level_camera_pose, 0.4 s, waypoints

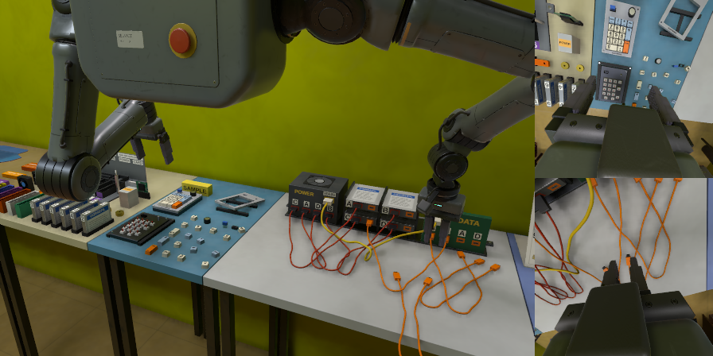R 416 480 836, 9 99 11, 82 -1 -57, 23. L -333 369 1109, 11 97 23, 91 0 -40, 94. Base. Camera 593, 0 36 93, 100 -1 0
R604620459509599511582499443023 L417592527511597523591500460094 B500500500

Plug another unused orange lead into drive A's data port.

R600630451508599511579500439023
